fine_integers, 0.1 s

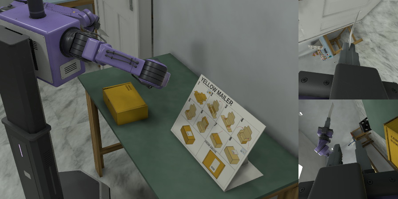R 441 -183 174, 31 93 -18, -33 -7 -94, 30. L 608 254 231, 71 40 -59, -65 2 -76, 0. Base. Camera -807 -1257 1091, 65 52 -56, 61 -79 -1
44143,-18269,17397,-16722,5291,-240,2982,60828,25423,23128,-17046,14330,-3993,15,0,0,0

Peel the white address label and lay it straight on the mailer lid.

43832,-18516,17588,-16704,5270,-269,2982,60660,25122,23328,-17020,14304,-4011,0,-2860,113,-866
